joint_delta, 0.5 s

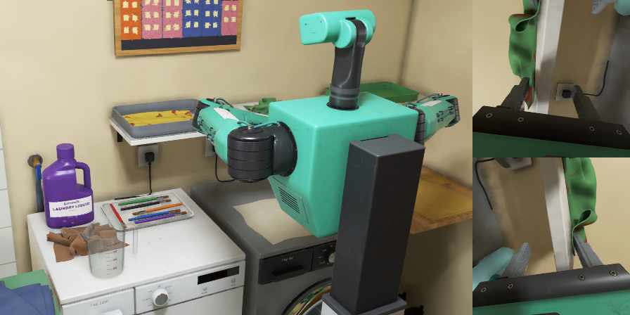R joints 79 66 -99 109 -8 -37 9, 716 -347 290, 96 11 -26, 26 2 97, 72. L joints 86 -10 -107 74 10 -74 13, 712 -222 295, 96 -14 -25, -24 5 -97, 72. Torso joints 782. Base. Camera -997 898 991, 80 -46 -38, -48 -88 5

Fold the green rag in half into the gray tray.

R491498503496489500508497 L500499500498500501500500 B500500500
